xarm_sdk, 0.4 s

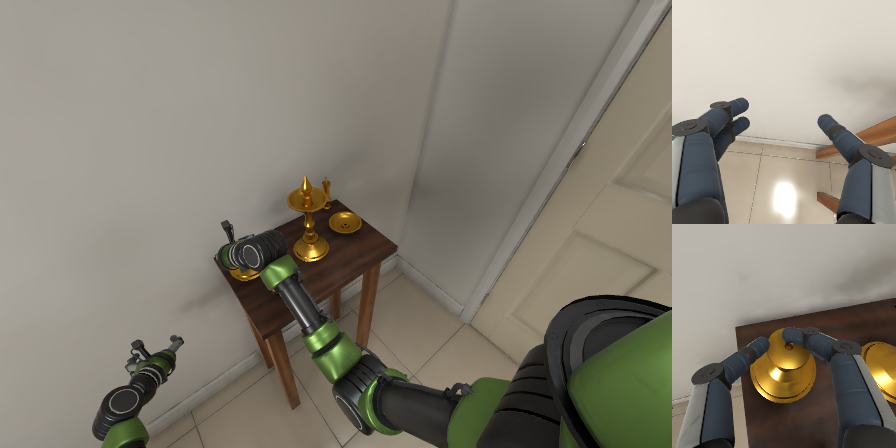R 725 30 894, 82 -3 -57, 8 -98 16, 28, tips 0 -25 144, 12 7 141, -12 34 147. L 621 321 680, 77 28 -58, 34 -94 0, 76, tips 0 47 146, 12 -46 147, -12 -46 147. Base. Camera 112 -29 1478, 69 -26 -67, -36 -93 0
right.set_servo_cartesian([724.9, 30.2, 894.5, 164.0, -53.4, 17.4])
right.set_gripper_position(189)
right.move_thumb(0.0, -24.7, 144.4)
right.move_index(11.5, 6.7, 141.1)
right.move_middle(-11.5, 34.2, 147.4)
left.set_servo_cartesian([620.7, 320.5, 679.6, 179.9, -54.8, 20.1])
left.set_gripper_position(514)
left.move_thumb(0.0, 47.0, 145.6)
left.move_index(11.5, -46.3, 147.0)
left.move_middle(-11.5, -46.4, 147.0)
base.move(0.0, 0.0, 0.0)

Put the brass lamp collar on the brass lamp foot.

right.set_servo_cartesian([723.0, 27.6, 889.1, 162.0, -53.0, 18.9])
right.set_gripper_position(88)
right.move_thumb(0.0, -3.7, 136.7)
right.move_index(11.5, 6.6, 141.1)
right.move_middle(-11.5, 1.2, 136.4)
left.set_servo_cartesian([620.7, 320.5, 679.6, 180.0, -54.9, 20.1])
left.set_gripper_position(515)
left.move_thumb(0.0, 47.0, 145.5)
left.move_index(11.5, -46.7, 147.0)
left.move_middle(-11.5, -46.7, 147.0)
